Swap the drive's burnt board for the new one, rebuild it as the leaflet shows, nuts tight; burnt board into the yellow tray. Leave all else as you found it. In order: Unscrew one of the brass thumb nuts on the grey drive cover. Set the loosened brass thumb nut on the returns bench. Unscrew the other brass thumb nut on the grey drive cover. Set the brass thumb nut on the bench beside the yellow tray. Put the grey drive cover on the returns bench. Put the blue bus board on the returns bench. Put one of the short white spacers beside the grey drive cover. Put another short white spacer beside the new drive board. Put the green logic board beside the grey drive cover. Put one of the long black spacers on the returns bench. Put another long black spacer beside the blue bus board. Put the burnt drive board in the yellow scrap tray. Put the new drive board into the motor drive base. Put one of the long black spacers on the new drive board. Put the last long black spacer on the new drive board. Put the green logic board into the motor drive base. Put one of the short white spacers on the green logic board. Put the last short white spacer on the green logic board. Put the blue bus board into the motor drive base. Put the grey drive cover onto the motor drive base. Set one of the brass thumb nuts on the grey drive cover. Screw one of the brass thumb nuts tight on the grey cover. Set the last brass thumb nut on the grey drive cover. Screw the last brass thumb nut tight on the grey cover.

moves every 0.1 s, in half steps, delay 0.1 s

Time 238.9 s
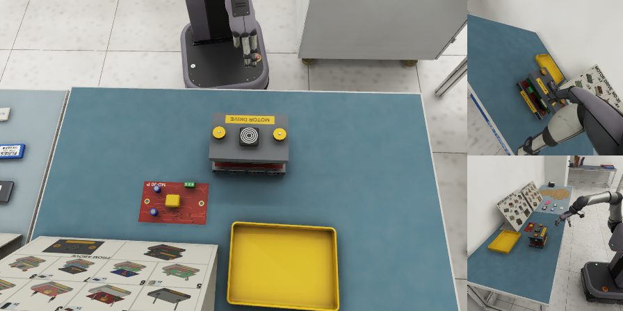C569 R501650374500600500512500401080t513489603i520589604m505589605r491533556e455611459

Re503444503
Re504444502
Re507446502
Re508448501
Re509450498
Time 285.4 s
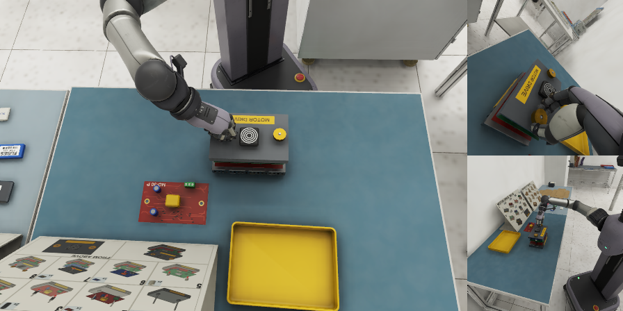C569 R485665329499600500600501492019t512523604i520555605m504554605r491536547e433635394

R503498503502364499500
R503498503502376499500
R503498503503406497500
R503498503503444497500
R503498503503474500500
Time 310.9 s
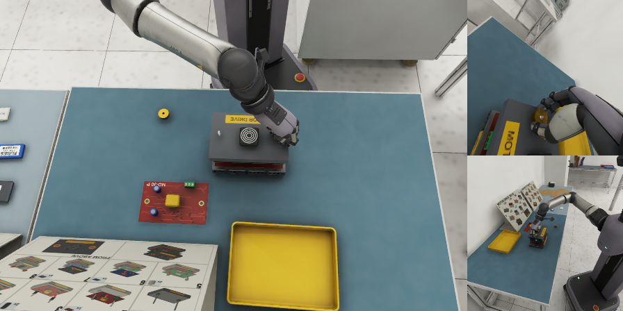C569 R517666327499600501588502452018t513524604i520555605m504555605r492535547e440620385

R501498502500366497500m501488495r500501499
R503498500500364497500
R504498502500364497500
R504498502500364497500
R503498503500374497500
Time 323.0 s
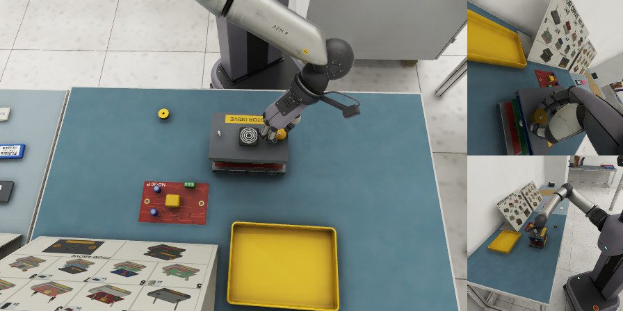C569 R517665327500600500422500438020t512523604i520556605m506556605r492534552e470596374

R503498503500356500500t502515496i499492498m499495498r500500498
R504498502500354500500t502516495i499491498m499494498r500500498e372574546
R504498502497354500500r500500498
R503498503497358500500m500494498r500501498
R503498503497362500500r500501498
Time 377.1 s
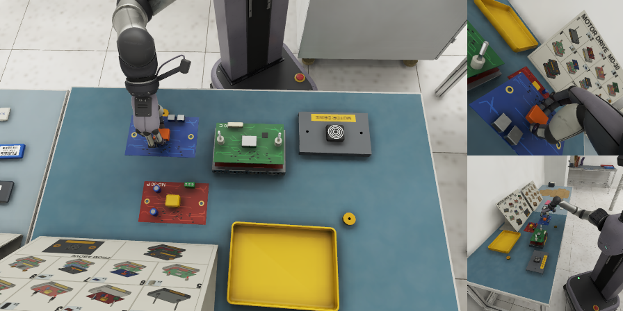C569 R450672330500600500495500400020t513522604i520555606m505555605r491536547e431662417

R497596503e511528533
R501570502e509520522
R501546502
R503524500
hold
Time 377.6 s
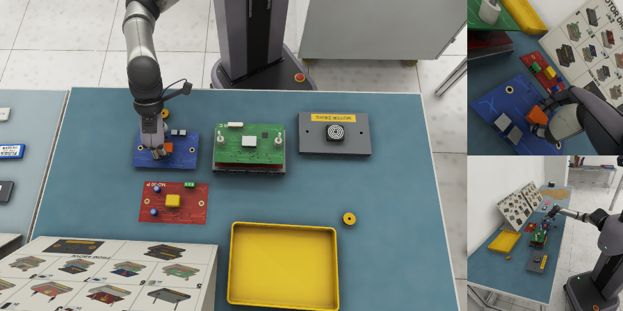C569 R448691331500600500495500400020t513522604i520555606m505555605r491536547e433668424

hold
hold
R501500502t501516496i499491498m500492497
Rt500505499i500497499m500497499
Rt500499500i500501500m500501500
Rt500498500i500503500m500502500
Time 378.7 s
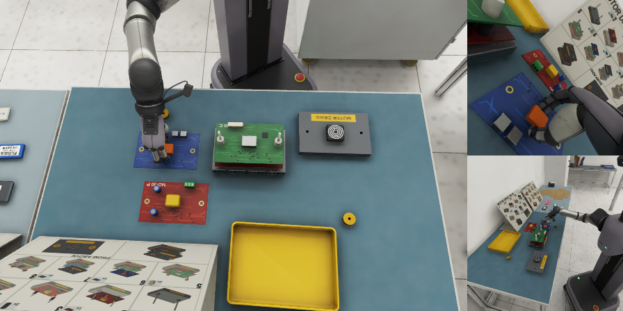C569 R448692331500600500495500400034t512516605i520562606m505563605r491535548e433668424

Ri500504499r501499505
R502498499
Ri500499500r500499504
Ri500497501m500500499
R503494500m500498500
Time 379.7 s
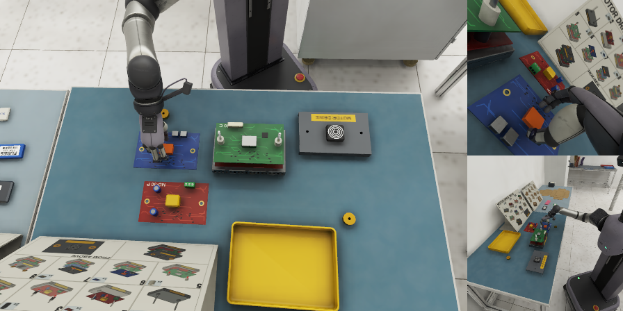C569 R448688331500600500495500400037t512514604i520564605m505564605r492534555e432667423

R523414499e492476467
R538398498e492468454
R563392495e491460444
R584400495e493448434
R605416495
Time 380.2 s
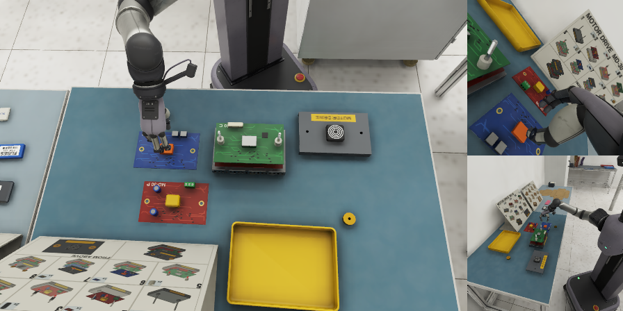C569 R457669330500600500495500400037t512514604i520564605m505564605r492534555e430660414

R618432495
R626450495
R632464496
R636478494
R638486493
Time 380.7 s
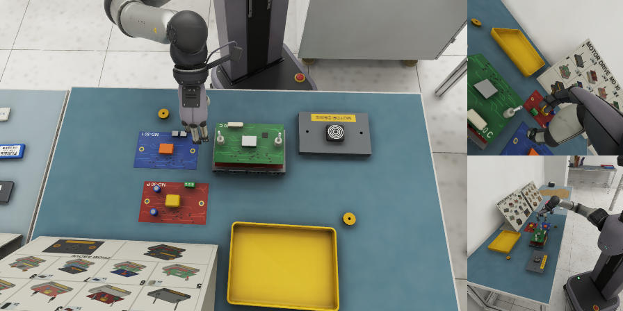C569 R479659329500600500495500400037t512514604i520564605m505564605r492534555e430647402

R638494493
R636498494
R631500494
R618502495
R594512497
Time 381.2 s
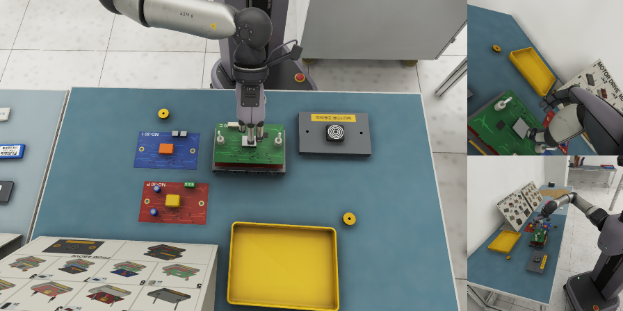C569 R509658327499600500495500400037t512514604i520564605m505564605r492534555e442617384

R565520498
R538518501
hold
R508504501
hold
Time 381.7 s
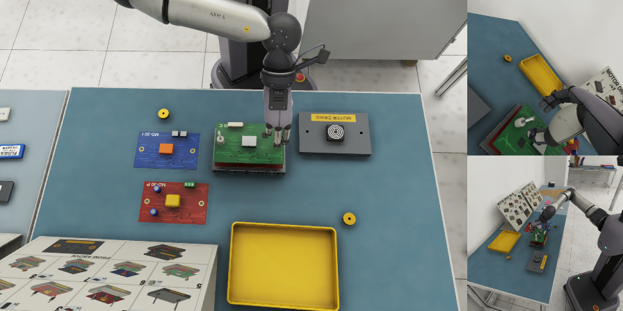C569 R517661327500600500495500400037t512514604i520564605m505564605r492534555e448611380

hold
hold
R500516500t500501500i500499500
R500534500t501516497i499492499m500493498r500500499
R500556500t500503500i500497500m500497500r500500501
R503566500t501515497i499492499m500492498r500500499
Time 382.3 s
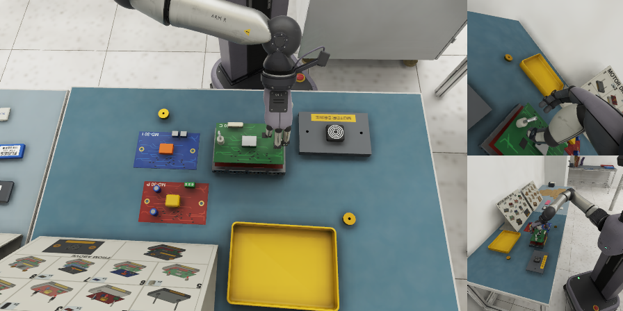C569 R517663327500600500495500400033t513517604i520563605m505563605r492534555e448612380

R501562502t503529488i499484495m500485495r500500498
R501546502t500496501i500501500m500500501r500500501
R501526502r500500501
Rt499481505
Rt499479504
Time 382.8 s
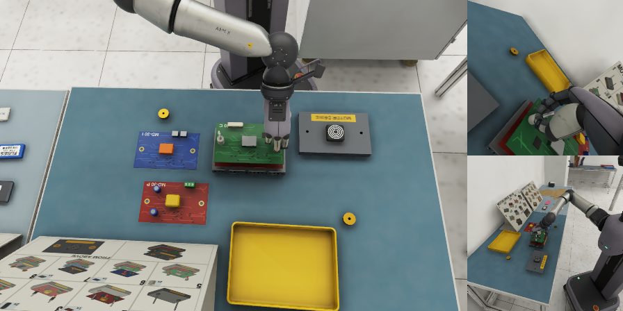C569 R518672327500600499495499400013t513532601i520558605m505558605r492534555e449613378

Rt499478504
Rt499476504
Rt500492501
Rt500504500
Rt500508499
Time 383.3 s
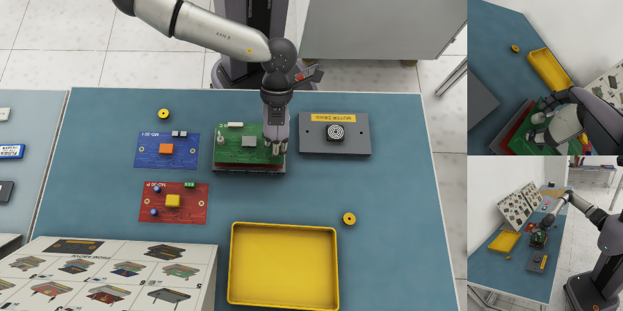C569 R517675327500600501495501400037t512510605i520560605m505560605r492534555e449614378

R503494503t500507499
hold
Rt500502500
hold
hold
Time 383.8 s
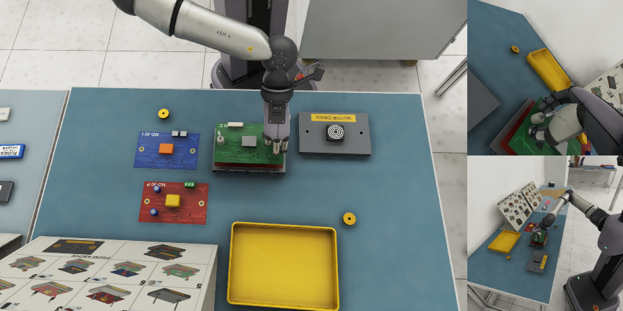C569 R518674327500600500495500400029t513518604i520560605m505560605r492534555e449614378

hold
Rt500504500i500497500m500496500
Rt500505500i500496500m500495500
Rm500495500
Rt500504500i500496500m500495500
Rt500504500i500496500m500495500
Rt500504500m500495500
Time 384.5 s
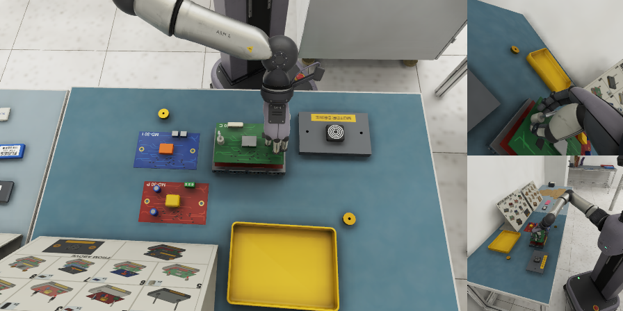C569 R518674327500600500495500400018t513524604i520555605m505554605r492534555e449614378

Rt500504500i500496500m500495500
Rt500504500i500496500m500495500
Rt500499500m500499500
Rt500499500i500496500m500500499
hold
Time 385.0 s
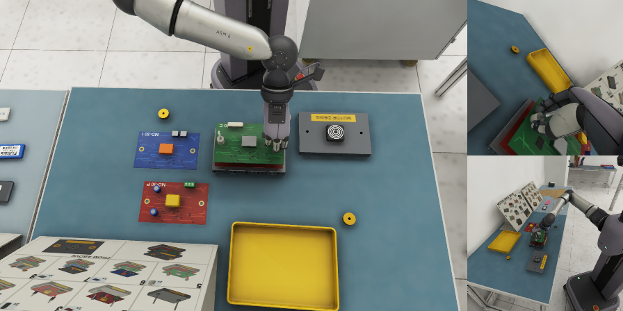C569 R518674327500600500495500400011t513526605i520550605m505550606r492534555e449614378

Rt500507498i500499499m500495498
Rt501512497i499497499m500493498r500500498
Rt500509498i499498499
R501496502t500509498i499497499r500500497
R501486502i499496498
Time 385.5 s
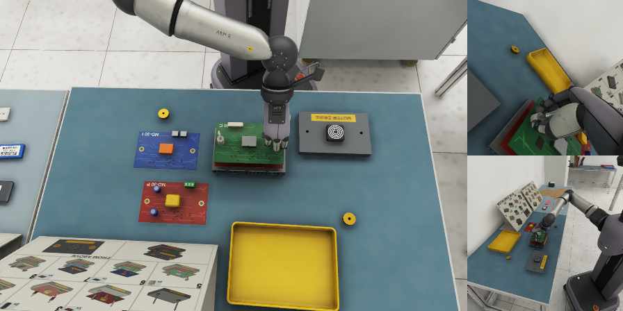C569 R518674327500600500495500400009t513527604i520550605m505549606r492534554e449614378

R501472502t500509497r500500498
R501448502r500500498
R501428502i500497499r500500498
R501416502e494488511
R504414502r500500498
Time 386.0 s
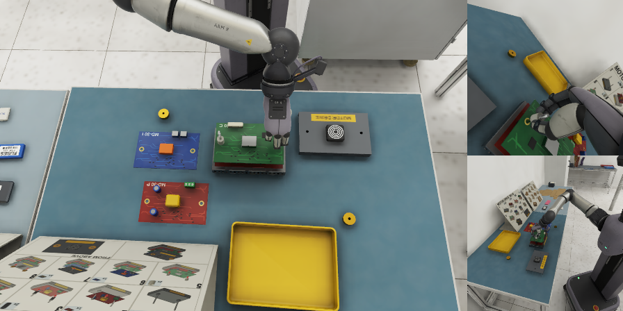C569 R518667327500600500495500400009t513527604i519550605m505549606r492534551e449612379

R521428500
R545444500
R584466498m499493497r500501498
R614484496
R636498494
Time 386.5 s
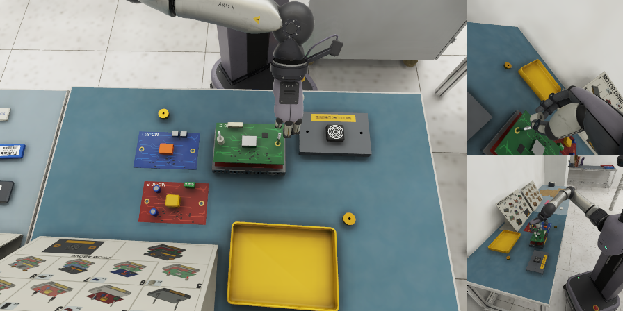C569 R523654327500600500495500400009t513527604i520550605m505549606r492534549e454606378

R648508495t500511497r500501499e637462456
R652516497t500512497i499496499m500493497e641480461
R650526498t500513496i499495498m500493496r500501499e642494468
R645538498r500501500e640508475
R639552497i499494498e639522482
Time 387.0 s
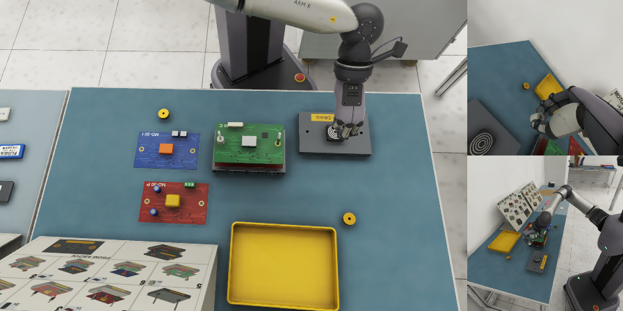C569 R552656325499600501495501400008t513528604i520550605m505548606r492535547e481598370

R629570498e631538486
R616586499e621552489
R595606499e604564491
R574618499e587570493
R547616499e563564495
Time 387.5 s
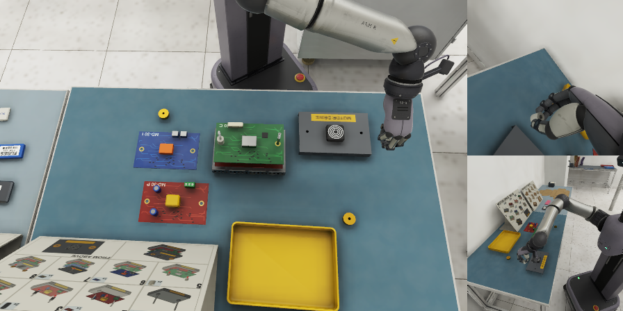C569 R577670325499600501495501400008t514528604i520550605m505548605r492536547e508605367

R526600499e541556496
R511574501
R504548502
R500526503
Rt498512496
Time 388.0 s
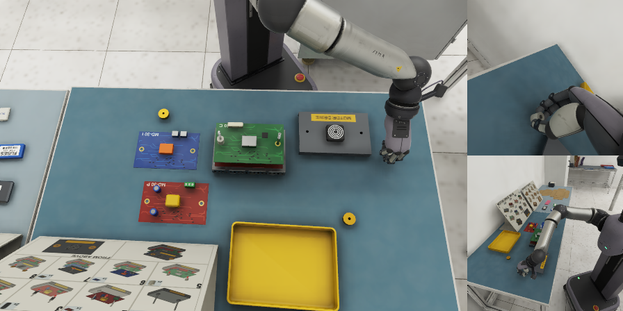C569 R584690325500600500495500400007t514528604i520550605m505548605r492536547e517616367

hold
hold
hold
hold
hold
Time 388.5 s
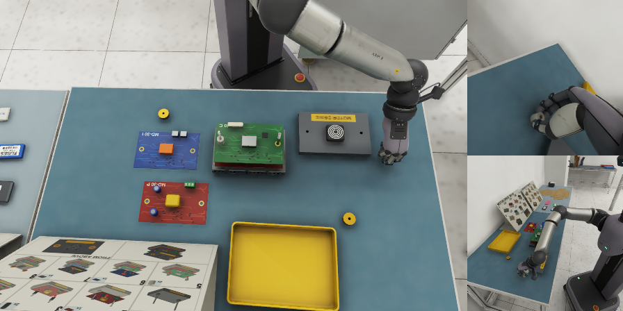C569 R584691325500600500495500400007t513529604i520550605m505548605r492536547e517616367

R498500501
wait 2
R500500500t500506498i500498499m500496498
Rt501500500i500499500m500499500
Rt500499500i500502500m500502500
Rt500498500i500503500m500503500
R500498503t499497500i500504500m500504500
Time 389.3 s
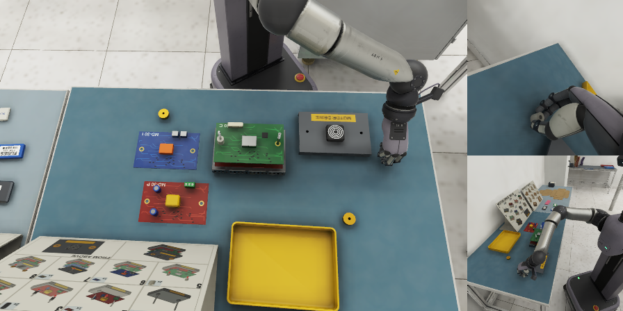C569 R583691324500600500495500400011t513526605i520551605m505549605r492536547e517617366

Rt499492500i500509500m500510500r500499502
Rm500510500r500499504
Ri500505501r500499504
Rr500499505
Rr500499504
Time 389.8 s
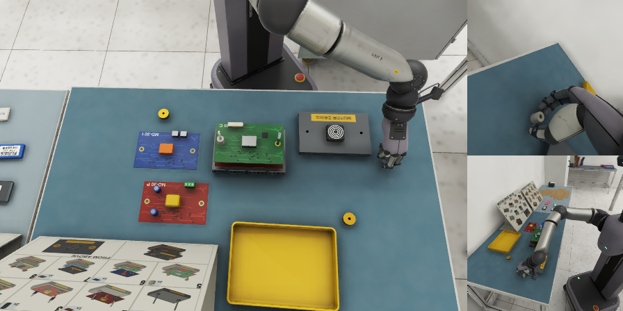C569 R583691325500600500495500400028t512519605i520560606m505560605r492535551e517616366

Rm501500500r500499504
hold
R501496502
R501492502
R501484502
R500476503
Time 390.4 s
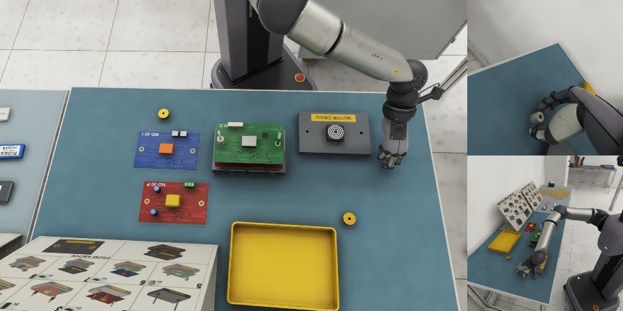C569 R583691324500600500495500400029t512518605i520560606m506560605r492534555e517616366

R497462503
R496442501
R486418502e470460502
R469398504e452448503
R443390505e428440503
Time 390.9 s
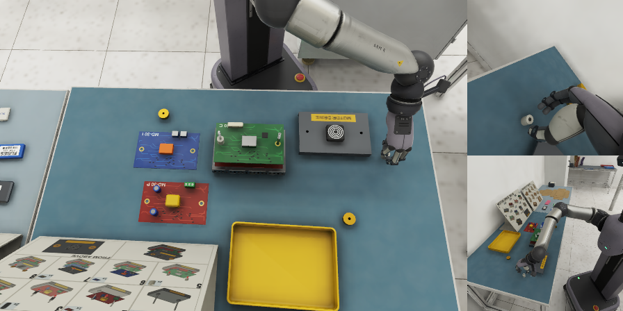C569 R583682324500600500495500400029t512518605i520560606m506560605r492534555e515612367

R417392506e406438505
R395408508e388446508
R379426508e375458512
R368446510e364472516
R360462511e358488521
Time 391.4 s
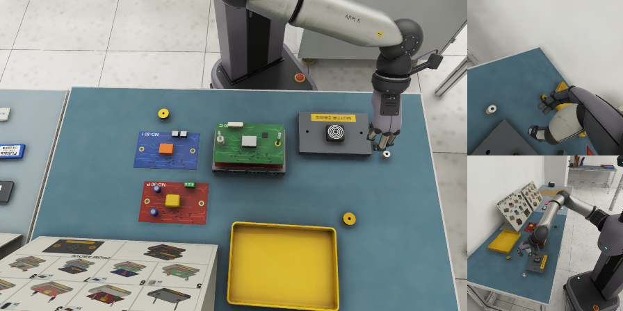C569 R566662325500600500495500400029t512518605i520560606m506560605r492534555e495600368

R356476509e357504528
R353486509e356520533
R353492509e360534541
R355498511e361550548
R355500511e369566554
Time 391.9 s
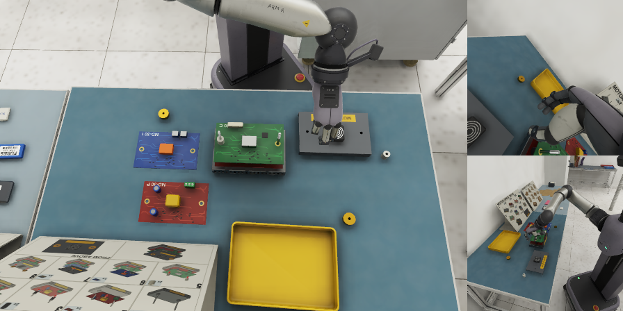C569 R534657326500600500495500400029t512518605i520560606m506560605r492534555e460603375

R355500511e373586561
R356500509e385604566
R358500511
R362502510
R370502510
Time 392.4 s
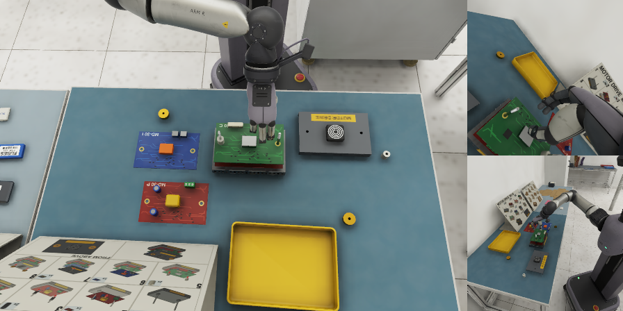C569 R504657328501600500495500400029t512518605i520560606m506560605r492534555e436625389

R390508509e461614561
R417518506
R447522504
R473516503
hold
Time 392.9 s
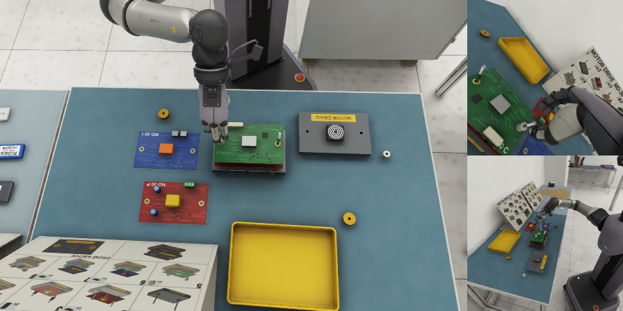C569 R485660329501600500495500400029t512518605i520560606m506560605r492534555e431642398

hold
R500498500
hold
R502500499
R503516500
R501536502
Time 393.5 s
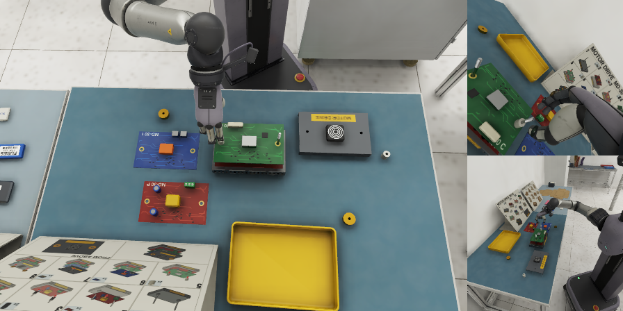C569 R484660329500600500495500400029t512518605i520560606m506560605r492534555e431642398

R501558502
R501570502
R501564502
R501546502
R501526502
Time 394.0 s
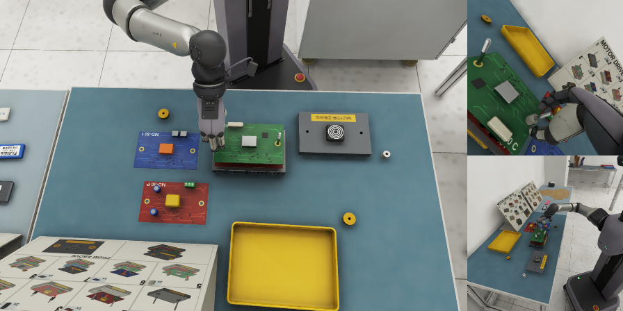C569 R484672329500600500495500400029t512518605i520560606m506560605r492534555e430645401

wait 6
R503500500
hold
hold
hold
Rt501505500i500494500m500496500
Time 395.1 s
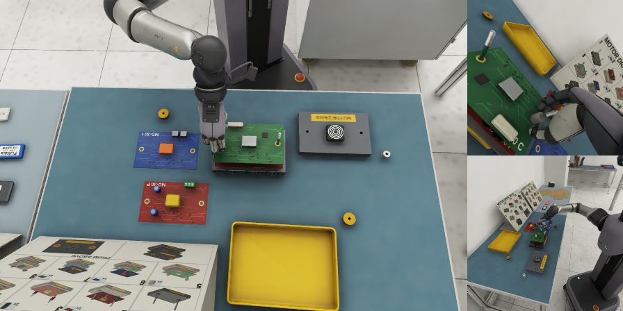C569 R484674329500600500495500400029t512518605i520560606m506560605r492534555e430646402

Rt501506500i500493500m500495500
Ri500493499m500495500
Rt500505500i500493499m500495500
Rt500504500i500494500m500495500
Rt500504500m500495500
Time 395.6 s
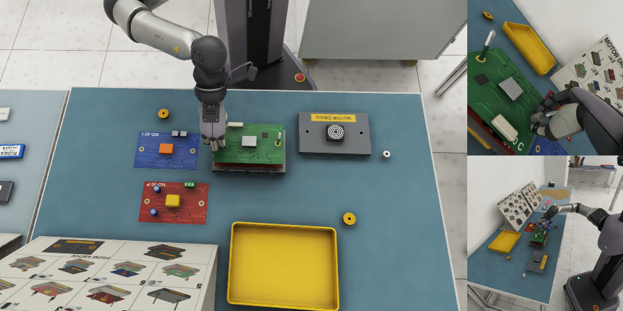C569 R484674329500600500495500400013t513525605i520550605m506553605r492534555e430646402

Rt500505500i500497500m500495500
Rt500500499i500500499m500495500
Rt500502499i499499499m500499499
Rt500507498i499495499m499498499
Rt501512497i499492498m499496498r500500498
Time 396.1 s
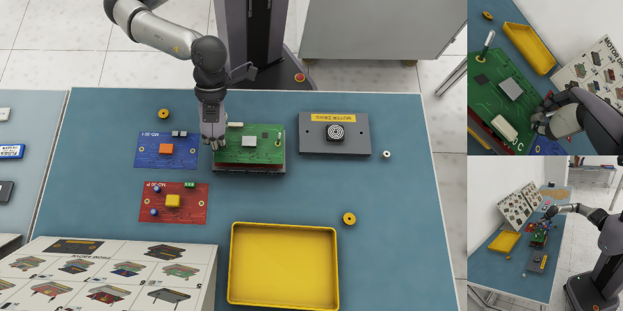C569 R484674329500600500495500400011t513526604i520549606m506550605r492534555e430646402

Rt501511497i499493498
Rr500500497
Ri498494498m500496498
R502496499r500500498
R502486499r500500498
R500472500t502510497r500500498
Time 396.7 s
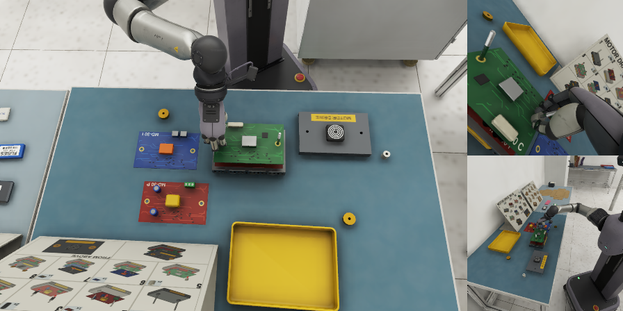C569 R484674329500600500495500400008t512528604i520548606m505549605r492534552e430646402

R501448502r500500498
R501430502r500500498
R503416500i499493498r500500498
R499416498
R483428493
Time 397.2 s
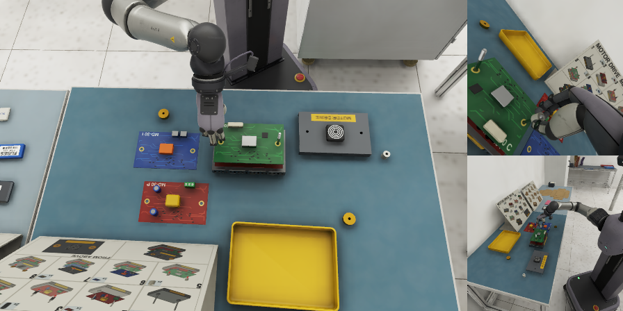C569 R484663329500600500495500400008t512528604i521548606m505549605r492534549e431642399

R463444488r500501499
R429466474
R404486464
R384500456
R374510454t502512496i498492497m500495498r500501499
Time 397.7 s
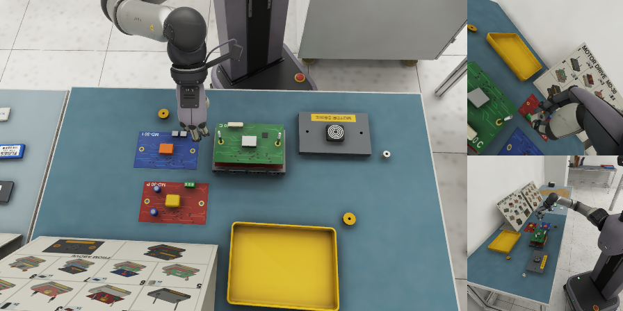C569 R475654325500600500495500400007t512528604i521547606m505549605r492535548e431643399

R371520454t502513496
R371528454i497492497
R377540454e501518507
R381554456
R392572459
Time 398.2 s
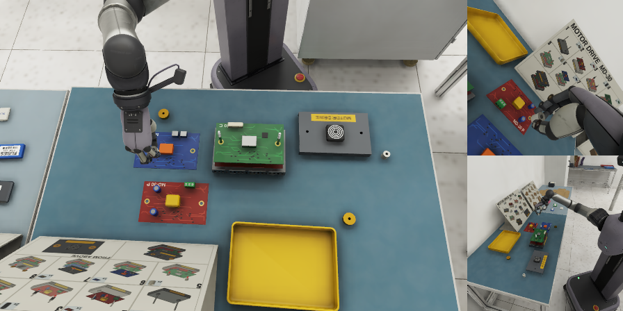C569 R449658315501600501495501400007t512529604i520547606m505549605r492536547e430647402

R402588464
R421604471
R440616478
R463610488e504524507
R479596494
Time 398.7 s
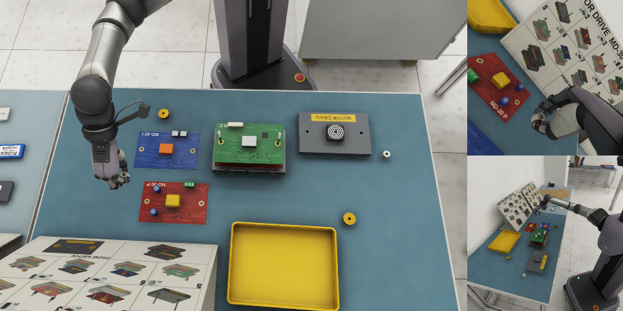C569 R430676307500600501495501400007t512529604i520548606m505549605r492536547e430649403

R493570498t504512496
R499546498t503508498i499494498m500496499
R501524502
R501510502m500497498
hold
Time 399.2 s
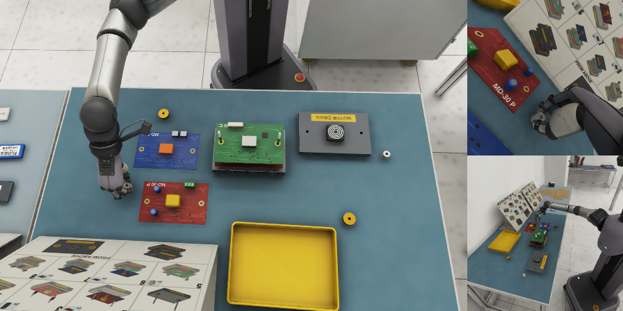C569 R427691306500600500495500400007t512528604i520548606m505549605r492536547e431652404

hold
hold
Rt501505499i499497499m500498500
Rt500499500i500499500m500500501
Rt500498500i500502500m500502500
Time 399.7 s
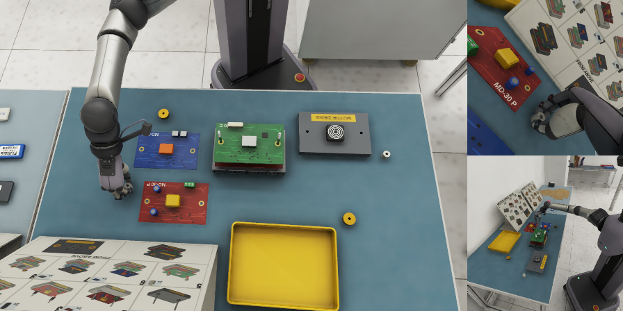C569 R427691307500600500495500400008t512528605i520548606m505549605r492536547e431652404

Rt500497500i500503500m500503500
Rt500497500i500504500m500504500
Rt500493500i500511500m500508500r500499502
Rt500488500i500515499m500513500r500499504
Rt500490500r500498505
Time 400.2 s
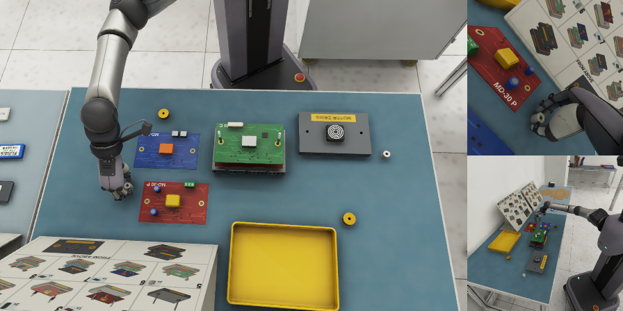C569 R427691307500600500495500400017t512523605i521553606m505554605r492536547e431652404

Rr500499505
Rr500499505
hold
hold
hold
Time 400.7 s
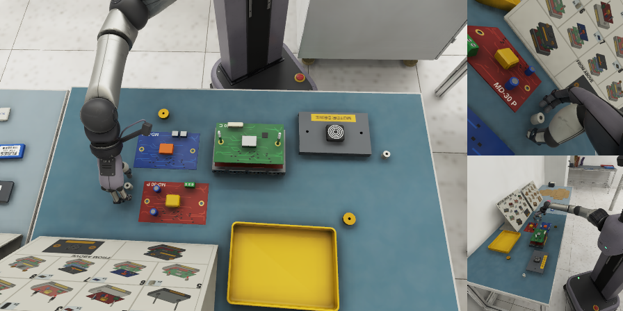C569 R427691307500600500495500400039t512513605i520565605m505565605r492533555e431652404

hold
R503496500
R503490500
R501484502
R501476502
R503462500
R507442502
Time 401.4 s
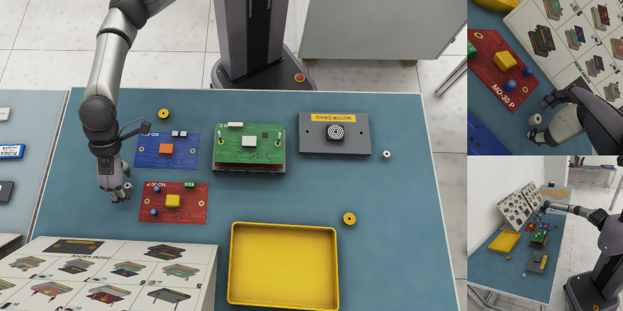C569 R427689307500600500495500400039t512513605i520565605m505565605r492533555e431652404

R517420504
R533396511e499484493
R557386516e501486492
R582390524
R604408531
